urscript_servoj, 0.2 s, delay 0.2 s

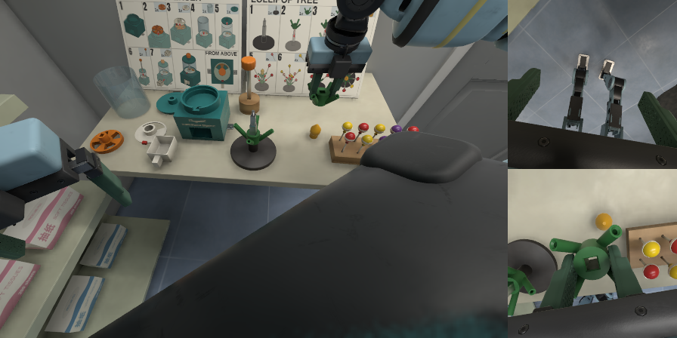R joints 148 75 -113 116 94 -92 72, 440 -409 165, 11 -8 -99, -54 -84 1, 35. L joints 147 33 -97 122 -63 85 -94, 363 104 220, 0 0 -100, 0 -100 0, 110. Torso joints 418. Base. Camera 169 -39 455, 48 -31 -82, -54 -84 0
servoj([2.5764, 1.3024, -1.9642, 2.0179, 1.6361, -1.6111, 1.2602]) # right
rq_move(173) # right
servoj([2.5601, 0.5762, -1.7008, 2.1270, -1.0909, 1.4855, -1.6413]) # left
rq_move(0) # left
set_torso([0.418])
set_base([0.000, 0.000, 0.0000])

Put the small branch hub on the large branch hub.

servoj([2.5678, 1.0255, -1.9131, 1.9677, 1.7492, -1.6009, 1.5819]) # right
rq_move(184) # right
servoj([2.5595, 0.5768, -1.7012, 2.1272, -1.0917, 1.4843, -1.6414]) # left
set_base([0.000, 0.000, -0.0001])
